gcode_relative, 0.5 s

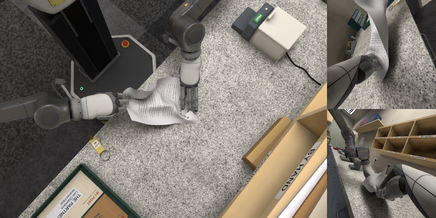R 376 -143 119, 21 56 -80, 67 52 53, 0, tips 17 44 136, 19 56 136, 7 48 68, -11 47 60. L 481 78 2, 14 24 -96, -55 83 13, 39, tips 30 -105 101, 29 -154 105, 5 -166 110, -19 -157 105. Camera 623 -233 953, -15 17 -97, 75 66 -1

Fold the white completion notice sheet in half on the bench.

T1 G91 G1 X-5.0 Y-3.4 Z-1.3 A1.7 B-1.8 C0.0 S0.1
T2 G91 G1 X0.3 Y0.0 Z-0.2 A0.0 B0.0 C0.0 S38.8
T2 M100 (index) 0.3 -1.5 -0.8
